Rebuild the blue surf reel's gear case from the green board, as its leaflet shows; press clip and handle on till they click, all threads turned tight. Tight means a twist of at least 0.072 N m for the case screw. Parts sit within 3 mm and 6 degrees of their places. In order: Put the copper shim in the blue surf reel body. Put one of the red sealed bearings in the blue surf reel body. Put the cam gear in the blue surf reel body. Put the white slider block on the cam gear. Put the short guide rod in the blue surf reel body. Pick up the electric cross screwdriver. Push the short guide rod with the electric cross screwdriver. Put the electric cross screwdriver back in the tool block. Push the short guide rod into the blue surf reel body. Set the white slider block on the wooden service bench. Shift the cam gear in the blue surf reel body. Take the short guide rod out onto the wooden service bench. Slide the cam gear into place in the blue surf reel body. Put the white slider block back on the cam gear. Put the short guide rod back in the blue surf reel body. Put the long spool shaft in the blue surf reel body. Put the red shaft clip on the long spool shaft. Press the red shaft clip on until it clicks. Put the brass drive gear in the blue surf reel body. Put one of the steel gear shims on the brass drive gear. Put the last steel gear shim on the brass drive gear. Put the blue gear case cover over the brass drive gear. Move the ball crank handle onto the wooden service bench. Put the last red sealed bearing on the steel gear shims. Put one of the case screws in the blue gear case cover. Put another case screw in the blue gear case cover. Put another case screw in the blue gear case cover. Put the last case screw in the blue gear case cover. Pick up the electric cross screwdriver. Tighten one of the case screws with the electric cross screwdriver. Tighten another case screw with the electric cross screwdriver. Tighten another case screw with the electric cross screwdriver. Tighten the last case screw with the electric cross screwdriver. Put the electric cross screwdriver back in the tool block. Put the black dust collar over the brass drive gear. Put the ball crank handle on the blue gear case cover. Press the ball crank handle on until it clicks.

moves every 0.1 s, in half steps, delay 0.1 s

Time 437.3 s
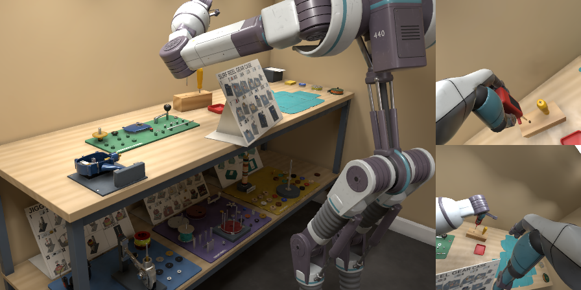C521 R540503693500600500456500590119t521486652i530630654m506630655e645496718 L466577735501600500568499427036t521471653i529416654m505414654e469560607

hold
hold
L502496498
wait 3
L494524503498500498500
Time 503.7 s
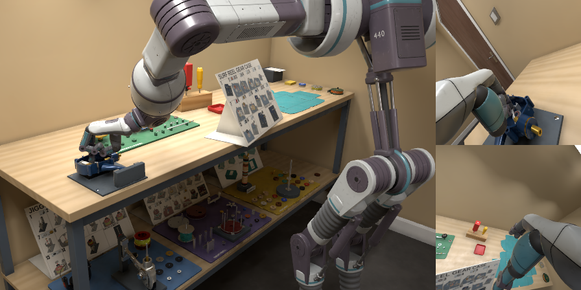C521 R540503693500600500456500590119t521486652i530630654m506630655e645496718 L407631545463593494591538515000t529446600i526440654m508446593e484518469

L504500499500512500500
L504500499500512498500i500503499
L502500500500508498500i500499500
L500500500502504500500
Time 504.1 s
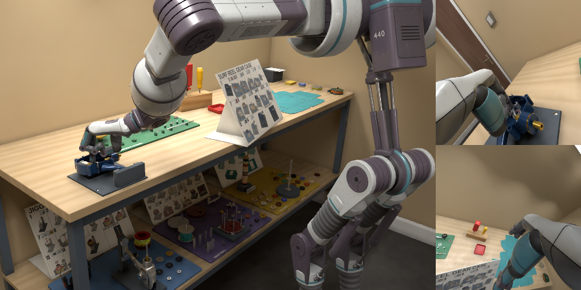C521 R540503693500600500456500590119t521486652i530630654m506630655e645496718 L407631545463593496593537507000t529446600i526440654m508446593e486517468

Li500502500
Li500498501
hold
Li500501500
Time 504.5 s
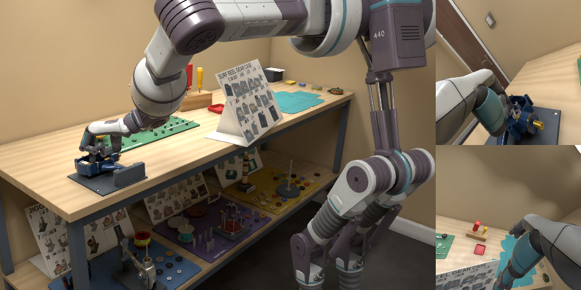C521 R540503693500600500456500590119t521486652i530630654m506630655e645496718 L407631545463593498593537507000t529446600i526439654m508446593e486517467

Li500503499
hold
hold
hold
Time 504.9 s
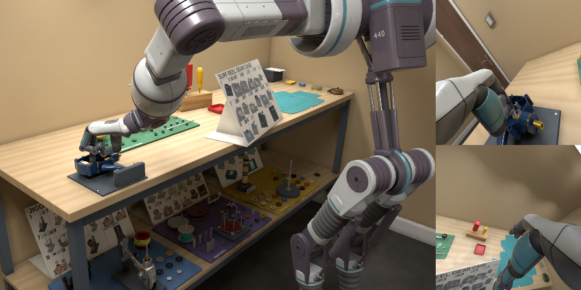C521 R540503693500600500456500590119t521486652i530630654m506630655e645496718 L407631545463593498593537507000t529446600i526440654m508446593e487517467

Li500501500
L498502502i500502499
Li500501500
hold
L500500500i500499500
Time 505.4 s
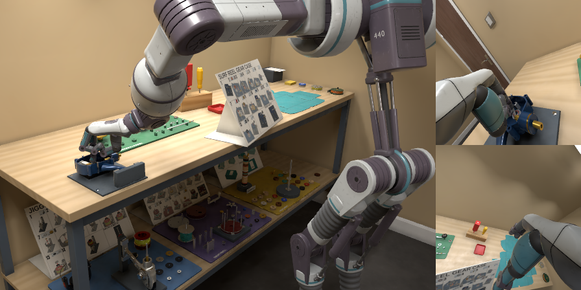C521 R540503693500600500456500590119t521486652i530630654m506630655e645496718 L407632546463593498593537507000t529446600i526441653m508446593e486517467

hold
L500498498
L498496498
L495488497i500498501
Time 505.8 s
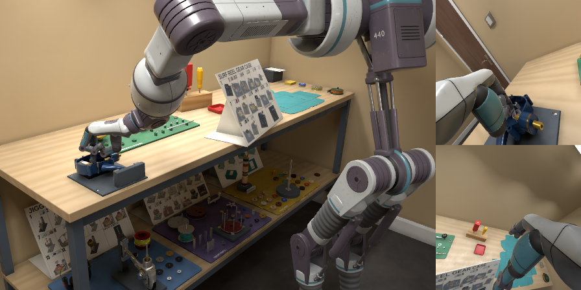C521 R540503693500600500456500590119t521486652i530630654m506630655e645496718 L407631545463593498593537507000t529446600i526441653m508446593e487517467

L493480497e514498487
L496480499i500499500
L498488500
hold
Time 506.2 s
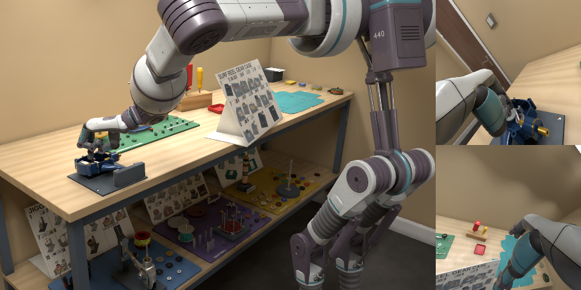C521 R540503693500600500456500590119t521486652i530630654m506630655e645497718 L406628545463593498593537507000t529446600i526440654m508446593e488516465

hold
Li499498501
hold
Li500499500
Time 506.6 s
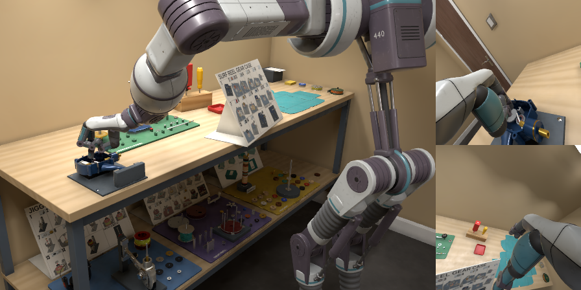C521 R540503693500600500456500590119t521486652i530630654m506630655e645496718 L406628545463593498593537507000t529446600i526441653m508446593e489516465

hold
hold
L510498508501498494500
L520496519499496486500i499498501
L525500524501498484500
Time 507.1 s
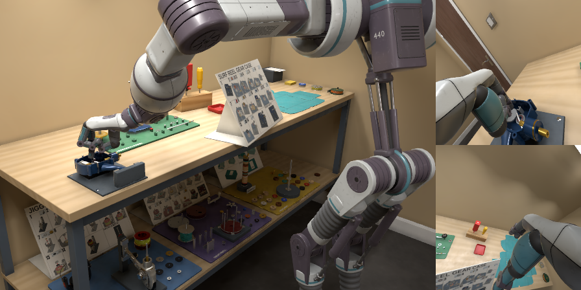C521 R540503693500600500456500590119t521486652i530630654m506630655e645497718 L407627546464593498593536508000t529447600i526441653m508446593e489516465

L525506524501500485500
L517516515i500499500
L507520505499500496500i500501500
L500520500
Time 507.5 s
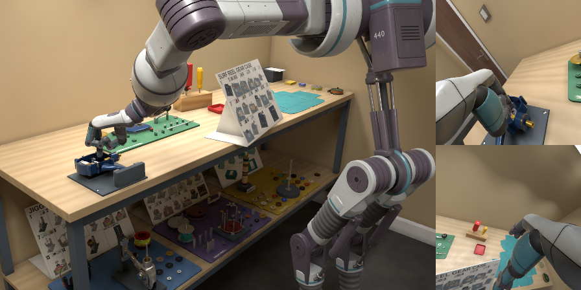C521 R540503693500600500456500590119t521486652i530630654m506630655e645496718 L412629550473596498596527508000t529446600i526440654m508446593e487515467

L500514498
hold
L502502498
hold
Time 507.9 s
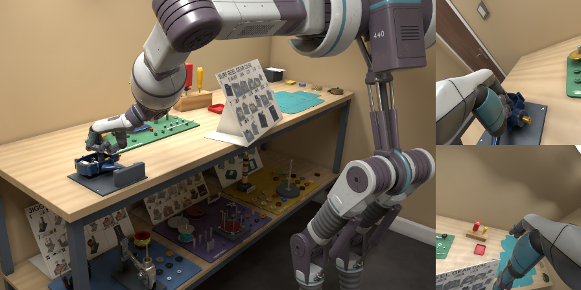C521 R540503693500600500456500590119t521486652i530630654m506630655e645496718 L412632550474597497596526509000t529446600i526441653m508446593e485515468

L499500496
L499500496
hold
L502500498
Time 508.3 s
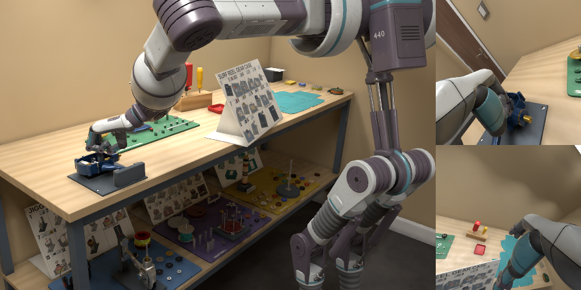C521 R540503693500600500456500590119t521486652i530630654m506630655e645496718 L412632549474597497596526508000t529446600i526441653m508446593e486515468

hold
L500500498
L500500498
hold
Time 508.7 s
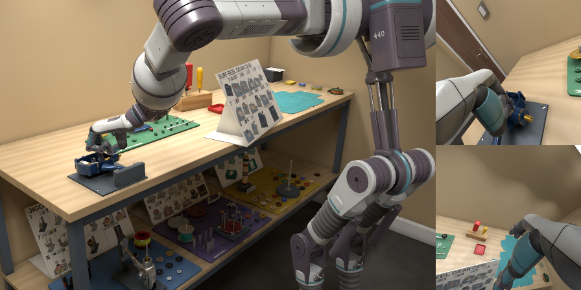C521 R540503693500600500456500590119t521486652i530630654m506630655e645496718 L412632549474597498596526508000t529446600i526441653m508446593e486515468

hold
hold
L500496500
L498492502
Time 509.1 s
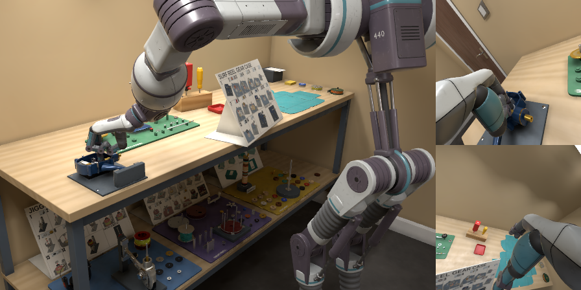C521 R540503693500600500456500590119t521486652i530630654m506630655e645496718 L412632549474597497596526508000t529446600i526441653m508446593e486515468

L498482502
L498474500500498502500e514500487
L490478492499494516500
L481490485495488529500
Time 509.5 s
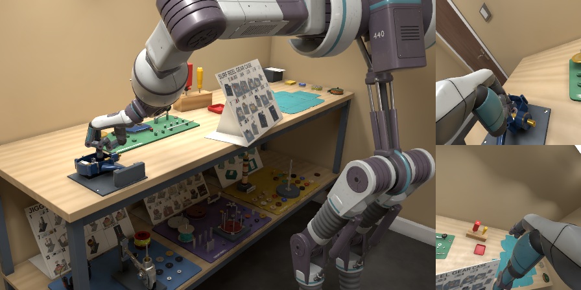C521 R540503693500600500456500590119t521486652i530630654m506630655e645497718 L411628549472596497596528510000t529446600i526441653m508446593e487515466

L477504484494488534500
L477514484494490532500e460512538
L486516490496492523500e459504542
L496514499499496515500e465500539
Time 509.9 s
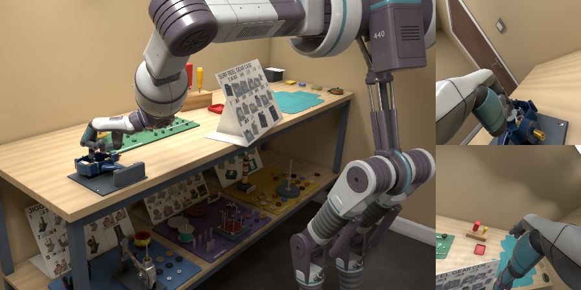C521 R540503693500600500456500590119t521486652i530630654m506630655e645497718 L406628545452587491586549515000t529446600i526441653m508446593e483518470

L500508500497498507500
L500504500498498502500
hold
hold
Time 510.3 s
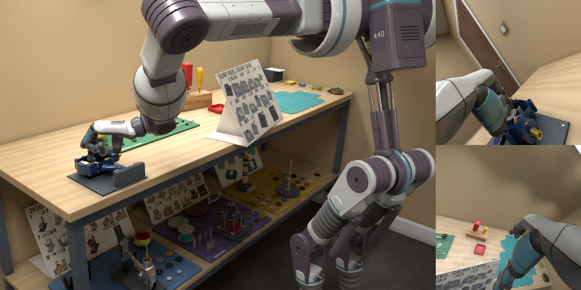C521 R540503693500600500456500590119t521486652i530630654m506630655e645496718 L406630545448585490583553517000t529446600i526441653m508446593e478518475

hold
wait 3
L500504500
L500508500e489496514
L500510500e485488517
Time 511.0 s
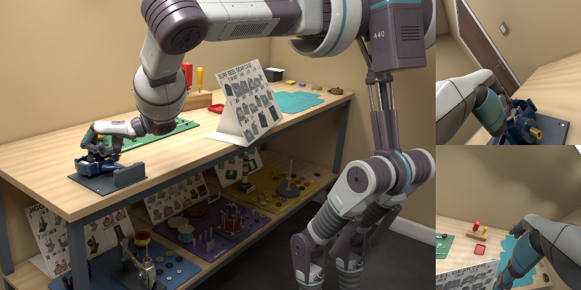C521 R540503693500600500456500590119t521486652i530630654m506630655e645497718 L406630545448585490583553517000t529446600i526441653m508446593e478518476

L502508502e487494517
Le494498509
L502502500
L502502500
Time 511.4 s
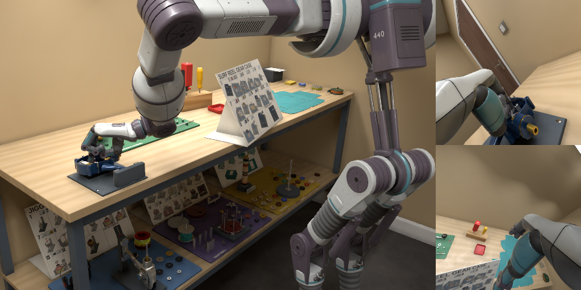C521 R540503693500600500456500590119t521486652i530630654m506630655e645497718 L406632545448585490583553517000t529446600i526441653m508446593e475516479

hold
L502500500
L502500500
hold
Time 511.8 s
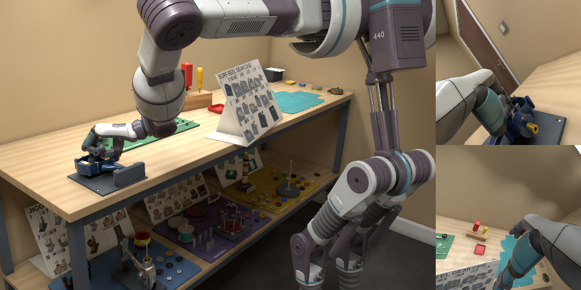C521 R540503693500600500456500590119t521486652i530630654m506630655e645497718 L406632545448585490583553517000t529446600i526441653m508446593e475516479

hold
hold
hold
hold
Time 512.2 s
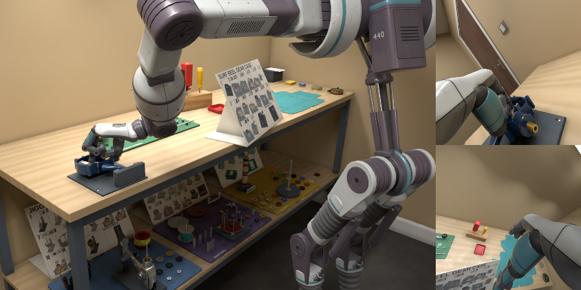C521 R540503693500600500456500590119t521486652i530630654m506630655e645497718 L406632545448585490583553517000t529446600i526441653m508446593e475516479

L498500502500502500500
L498500502500504500500
hold
L500502500
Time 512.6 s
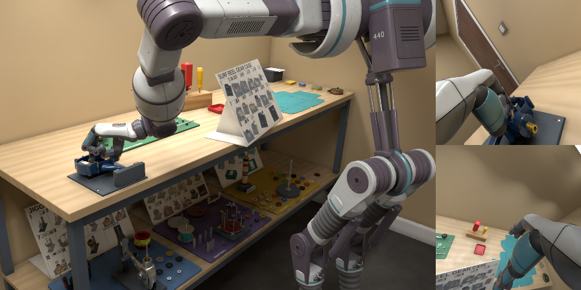C521 R540503693500600500456500590119t521486652i530630654m506630655e645497718 L406632545448585490583553515000t529446600i526441653m508446593e475516479

hold
L500500502
hold
hold
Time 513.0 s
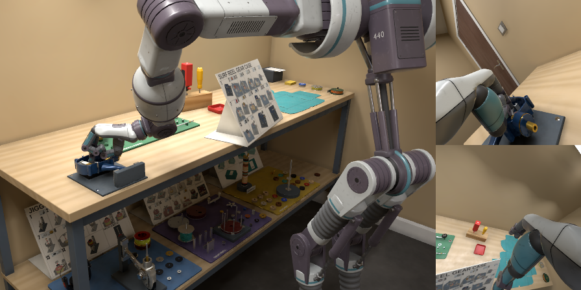C521 R540503693500600500456500590119t521486652i530630654m506630655e645497718 L406632545448585490583553515000t529446600i526441653m508446593e475516479

hold
hold
hold
hold
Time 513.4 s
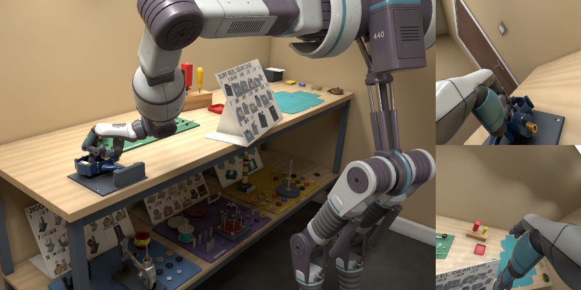C521 R540503693500600500456500590119t521486652i530630654m506630655e645497718 L406632545448585490583553515000t529446600i526441653m508446593e475516479

hold
hold
L502500500
hold
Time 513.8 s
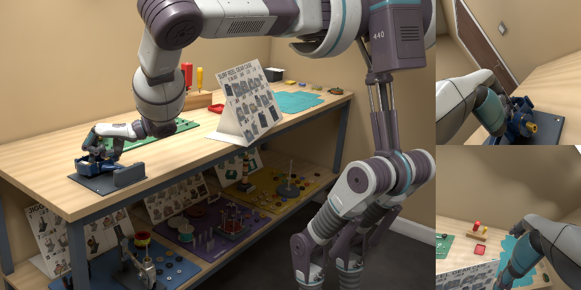C521 R540503693500600500456500590119t521486652i530630654m506630655e645497718 L406632545448585490583553515000t529446600i526441653m508446593e475516479

L502500502
L502500502
L502500502
L502500500
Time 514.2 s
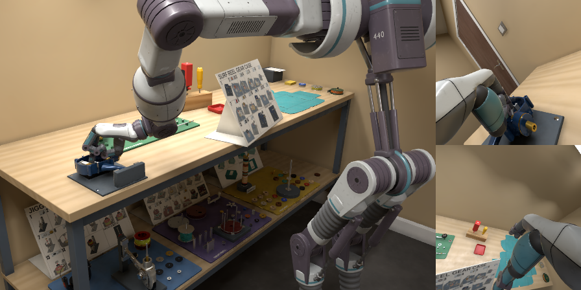C521 R540503693500600500456500590119t521486652i530630654m506630655e645497718 L407632546448585490583553515000t529446600i526440654m508446593e475516479

hold
hold
Li500502499
hold
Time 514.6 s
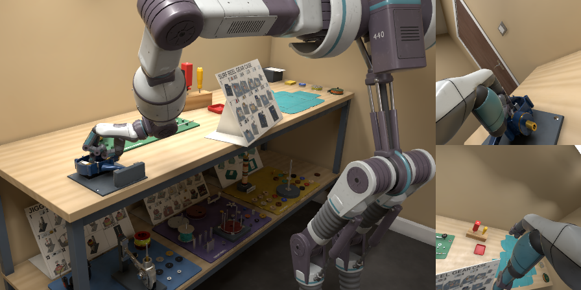C521 R540503693500600500456500590119t521486652i530630654m506630655e645497718 L407632545448585490583553515000t529446600i526440654m508446593e475516479

Li501503499
Li500499500
hold
Li499500500
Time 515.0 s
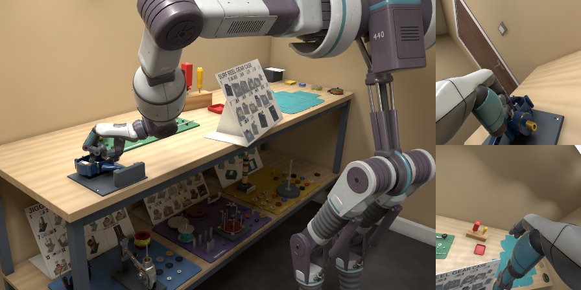C521 R540503693500600500456500590119t521486652i530630654m506630655e645497718 L407632545448585490583553515000t529446600i526440654m508446593e475516479

Li499498501
L502500500i500502500
hold
L502498500i500502499
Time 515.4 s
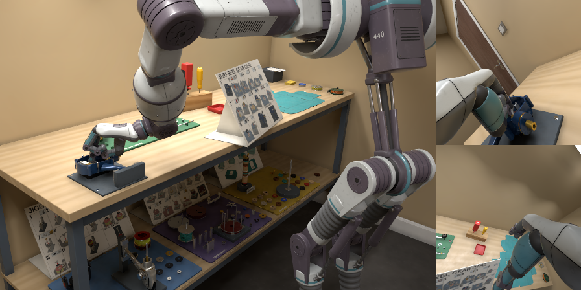C521 R540503693500600500456500590119t521486652i530630654m506630655e645497718 L407632545448585490583553515000t529446600i526439654m508446593e475516479

hold
L502500500i500502499
L502500500
L502498500i501503499
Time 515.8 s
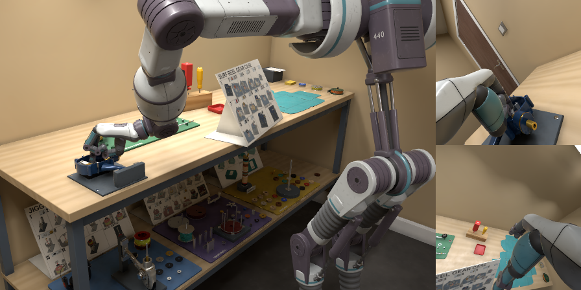C521 R540503693500600500456500590119t521486652i530630654m506630655e645497718 L407632545448585490583553515000t529446600i526440654m508446593e476516479

L502496500500498500500
L502496498
L502496498i500501500
L502496498500498500500
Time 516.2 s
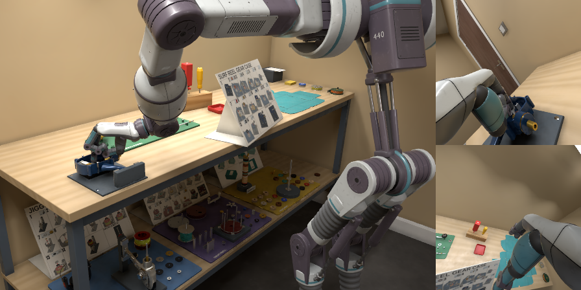C521 R540503693500600500456500590119t521486652i530630654m506630655e645497718 L408631545448585490583553516000t529446600i527442653m508446593e476516478

L502498500i499499501
Li500499500
hold
hold
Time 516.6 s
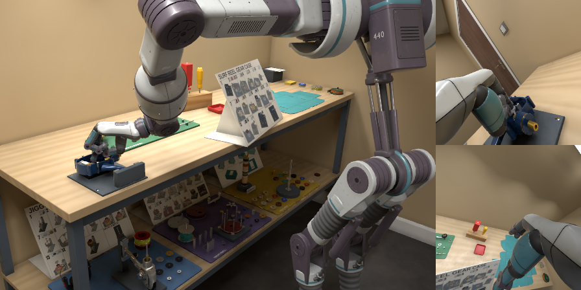C521 R540503693500600500456500590119t521486652i530630654m506630655e645497718 L408630545448585490583553517000t529446600i526441653m508446593e476516478

Li499499501
hold
Li500499500
hold
L500498500i500502499
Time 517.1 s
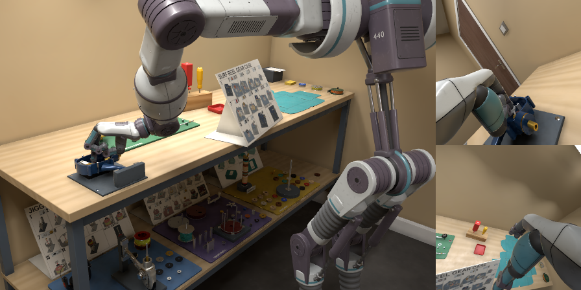C521 R540503693500600500456500590119t521486652i530630654m506630655e645497718 L408631545448585490583553517000t529446600i526440653m508446593e476516478

L498492500
L498484498501502496500i500503499
L497474496502512489500
L495468497501522485500i500501500
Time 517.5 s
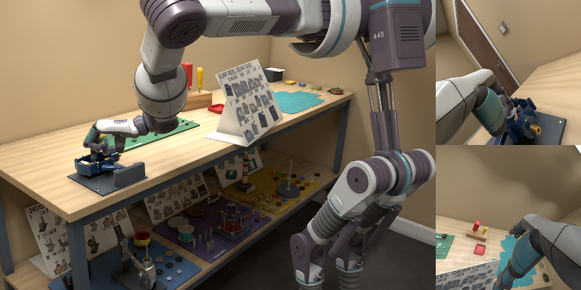C521 R540503693500600500456500590119t521486652i530630654m506630655e645497718 L408628545450586491585551516000t529446600i526442652m508446593e477515477

L495476495502524487500
L495490497502522489500i500499501e534482467
L496498499500520492500i500498501
L494498499500518492500i500498501
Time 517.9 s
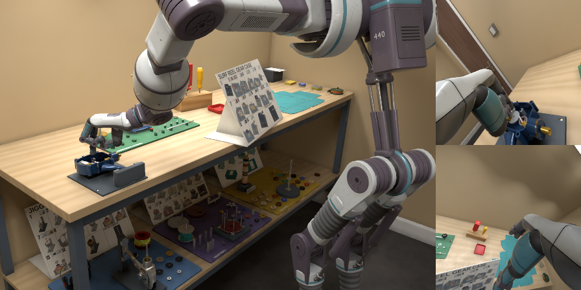C521 R540503693499600500456500590119t521486652i530630654m506630655e645497718 L407624545457590499590543502000t529446600i526441653m508446593e486509468

L495498497500518492500
L498496498500520492500
L499496496500520492500
L497496496500520492500
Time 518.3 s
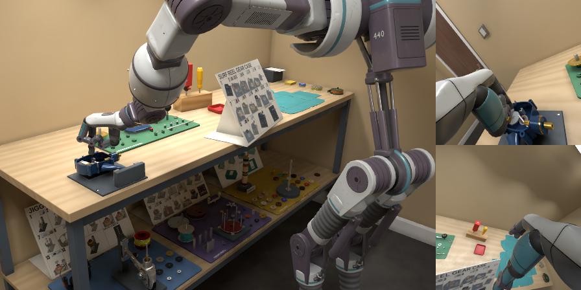C521 R540503693500600500456500590119t521486652i530630654m506630655e645497718 L407624545464593504592537487000t529446600i526440654m508446593e491505464

L495496497498526490500
L496498499498534488500
L494496499498536488500
L495496497496536489500
